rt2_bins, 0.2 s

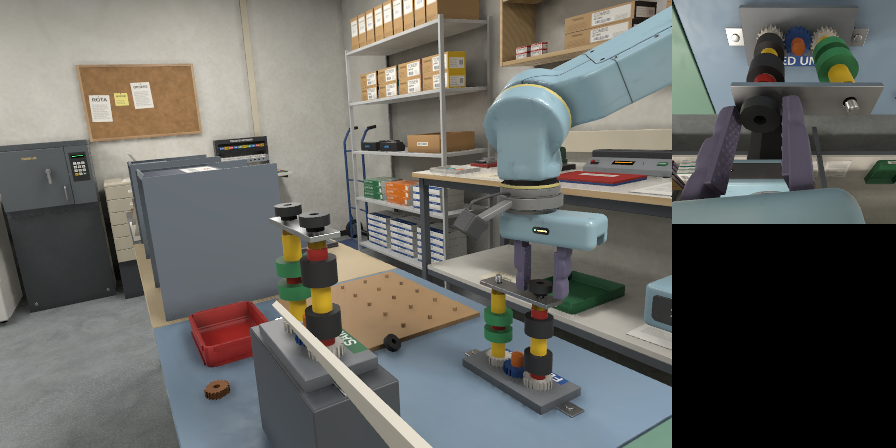R 557 -37 143, 0 0 -100, 22 -98 0, 33. Camera 981 325 344, -42 -88 -22, -89 45 -8

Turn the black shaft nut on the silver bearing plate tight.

0 132 130 129 128 128 211 111
